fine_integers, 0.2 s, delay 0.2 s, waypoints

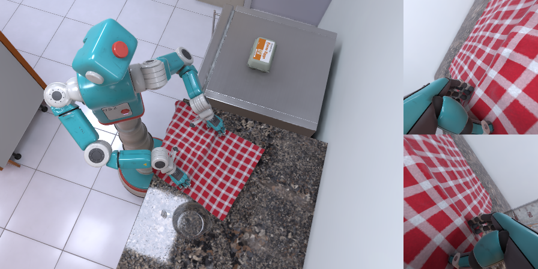R 335 163 920, 1 1 -100, 77 63 2, 50, tips 10 2 82, 14 60 83, 2 62 83, -8 58 80, -18 45 72. L 182 339 920, 1 1 -100, -76 -65 -2, 49, tips 9 0 82, 13 -58 83, 3 -59 82, -8 -56 80, -18 -57 72. Camera 614 129 2122, -34 12 -93, 27 96 3
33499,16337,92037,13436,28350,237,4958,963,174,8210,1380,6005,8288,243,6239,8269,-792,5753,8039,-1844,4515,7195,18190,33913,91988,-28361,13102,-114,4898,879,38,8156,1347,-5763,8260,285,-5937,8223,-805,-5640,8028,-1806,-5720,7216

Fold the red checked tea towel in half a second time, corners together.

33007,15981,91658,13444,28331,146,3737,972,870,8193,1379,5392,8287,245,5518,8242,-791,4990,8040,-1850,3716,7197,17673,33643,91726,-28333,13228,-150,4248,981,81,8163,1346,-5005,8262,286,-5167,8222,-804,-4845,8030,-1803,-4920,7213
